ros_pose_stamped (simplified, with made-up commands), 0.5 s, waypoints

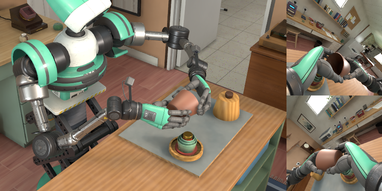R 547 24 1087, 6 97 -24, 100 -6 0, 73, tips 14 6 127, 21 94 127, 4 94 126, -12 95 122, -27 93 108. L 554 73 1092, 1 -97 -22, -100 -1 -1, 92, tips 14 7 124, 21 -102 125, 3 -97 126, -13 -94 121, -28 -95 107. Base. Camera 1216 -888 1877, -56 62 -55, 73 69 3
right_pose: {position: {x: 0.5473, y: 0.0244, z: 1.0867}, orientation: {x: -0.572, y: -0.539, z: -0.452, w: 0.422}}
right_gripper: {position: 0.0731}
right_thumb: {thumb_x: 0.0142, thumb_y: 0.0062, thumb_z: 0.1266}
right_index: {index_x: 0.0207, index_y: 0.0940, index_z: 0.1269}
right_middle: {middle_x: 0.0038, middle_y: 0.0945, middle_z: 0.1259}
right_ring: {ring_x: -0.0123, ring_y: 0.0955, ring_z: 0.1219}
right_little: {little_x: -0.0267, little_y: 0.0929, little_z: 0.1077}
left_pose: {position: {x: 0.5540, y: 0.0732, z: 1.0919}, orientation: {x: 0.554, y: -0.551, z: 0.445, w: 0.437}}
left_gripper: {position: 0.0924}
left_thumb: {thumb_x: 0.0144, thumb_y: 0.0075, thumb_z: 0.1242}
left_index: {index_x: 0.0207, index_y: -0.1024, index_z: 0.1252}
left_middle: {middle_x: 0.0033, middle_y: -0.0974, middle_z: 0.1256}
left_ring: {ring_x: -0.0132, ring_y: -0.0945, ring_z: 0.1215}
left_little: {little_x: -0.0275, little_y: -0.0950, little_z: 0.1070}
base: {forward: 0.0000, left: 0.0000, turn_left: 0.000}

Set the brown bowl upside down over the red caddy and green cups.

right_pose: {position: {x: 0.5481, y: 0.0252, z: 1.0863}, orientation: {x: -0.575, y: -0.536, z: -0.454, w: 0.420}}
right_gripper: {position: 0.0581}
right_thumb: {thumb_x: 0.0182, thumb_y: 0.0362, thumb_z: 0.1233}
right_index: {index_x: 0.0200, index_y: 0.0747, index_z: 0.1272}
right_middle: {middle_x: 0.0039, middle_y: 0.0882, middle_z: 0.1260}
right_ring: {ring_x: -0.0123, ring_y: 0.0938, ring_z: 0.1219}
right_little: {little_x: -0.0273, little_y: 0.0956, little_z: 0.1061}
left_pose: {position: {x: 0.5524, y: 0.0712, z: 1.0921}, orientation: {x: 0.553, y: -0.551, z: 0.444, w: 0.439}}
left_gripper: {position: 0.0945}
left_thumb: {thumb_x: 0.0143, thumb_y: 0.0095, thumb_z: 0.1229}
left_index: {index_x: 0.0207, index_y: -0.1050, index_z: 0.1241}
left_middle: {middle_x: 0.0031, middle_y: -0.0996, middle_z: 0.1255}
left_ring: {ring_x: -0.0131, ring_y: -0.0964, ring_z: 0.1214}
left_little: {little_x: -0.0275, little_y: -0.0970, little_z: 0.1060}
base: {forward: 0.0001, left: -0.0001, turn_left: 0.000}
